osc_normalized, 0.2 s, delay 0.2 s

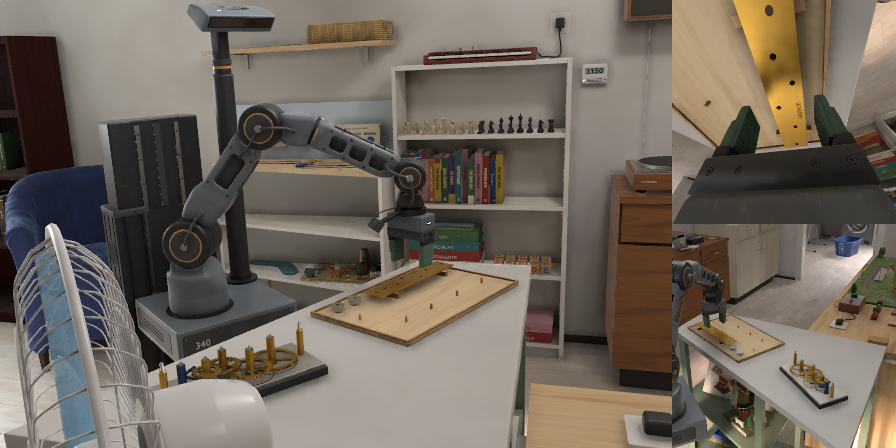R 384 382 71, -1 -1 -100, -98 -21 1, 68. Base. Camera 1493 -548 512, -81 53 -24, 56 83 -5

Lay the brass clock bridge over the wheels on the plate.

[-0.004, 0.003, -0.094, 0.000, 0.000, 0.000, -0.45, 0.000, 0.000, 0.000]
